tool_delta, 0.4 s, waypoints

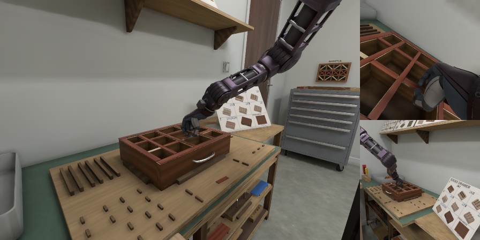R 32 218 596, -15 98 -14, -67 0 74, 3, tips 14 27 91, 15 47 92, 5 37 56, -8 35 50, -18 34 45. Base. Camera 322, 0 25 97, 100 0 0

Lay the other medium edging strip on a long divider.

R499500506500500500497t500503499i500497499m500500500l501500499 B500500500
